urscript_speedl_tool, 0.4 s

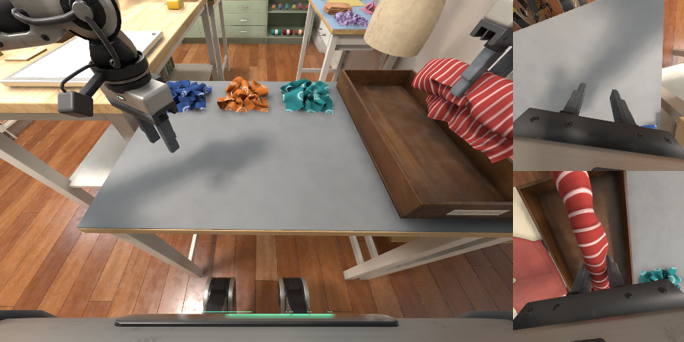R 384 172 317, 0 100 0, -100 0 1, 26. L -189 257 273, 0 100 0, -87 0 50, 45. Base. Head 0 53. Camera 352, 0 80 61, 100 0 0

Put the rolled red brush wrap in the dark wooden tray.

speedl(in_tool([-0.002, -0.010, 0.003, 0.00, 0.00, -0.09]), a=5) # right
rq_move(204) # right
speedl(in_tool([0.000, 0.000, 0.000, 0.00, 0.00, 0.00]), a=5) # left
rq_move(151) # left
set_base([0.000, 0.000, 0.000])
set_head([0.00, 0.00])
